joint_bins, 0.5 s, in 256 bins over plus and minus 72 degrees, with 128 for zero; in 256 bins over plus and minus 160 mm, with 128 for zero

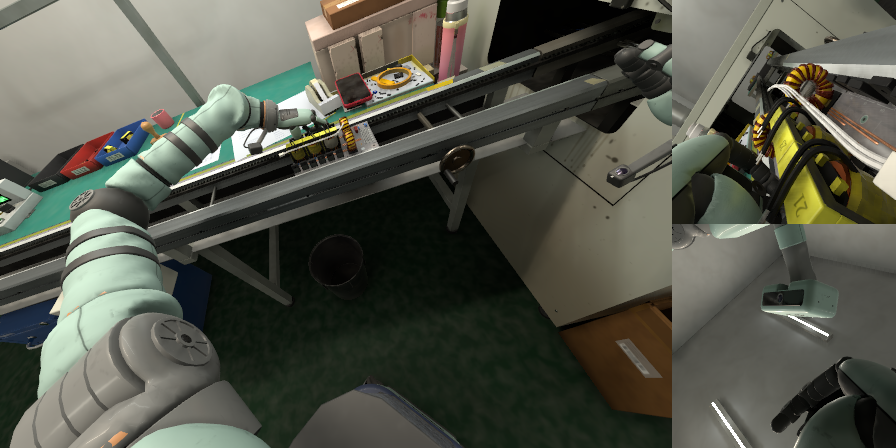R joints 86 37 -45 67 -135 -98 -139, 606 -7 959, 11 88 47, -84 -17 52, 9, tips 13 24 104, 13 55 105, 6 36 62. L joints 31 92 -2 86 142 -56 -42, 623 444 782, 30 -11 -95, -67 69 -29, 1, tips 15 -28 90, 15 -52 92, 3 -31 53. Torso joints 44. Camera 289 55 1101, 35 51 -79, 55 -79 -27

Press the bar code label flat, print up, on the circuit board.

128 128 128 128 128 128 128 29 128 128 128 128 128 128 128 128 128 141 130 117 127 124 119 135 8 128 128 128 128 128 128 128 128 128 128
